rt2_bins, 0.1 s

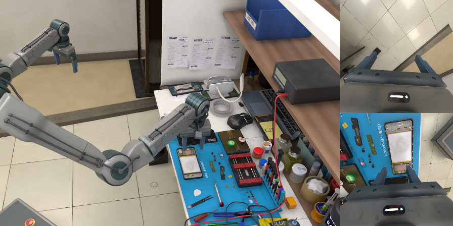R 601 -574 51, 0 0 -100, -67 74 0, 55. L 724 240 36, 0 0 -100, 0 100 0, 110. Camera -264 -1018 1040, 64 41 -65, 56 -83 3

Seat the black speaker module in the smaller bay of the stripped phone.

0 129 108 128 128 129 122 196 128 128 128 128 128 128 0
